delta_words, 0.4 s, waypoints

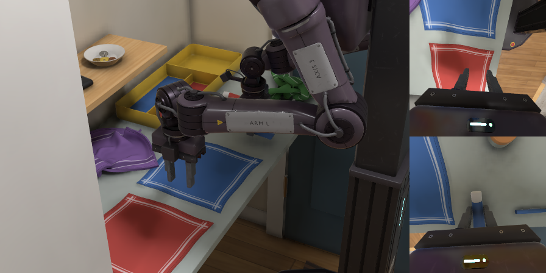R 105 953 1468, 0 100 0, 46 0 89, 27. L -83 853 1113, 0 100 0, 88 0 -48, 40. Base. Camera 995, -2 55 83, 100 3 0

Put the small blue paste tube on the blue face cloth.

R left 21 up 19 near 25 ccw 17 close 3 L right 0 tipaway 0 B500500500
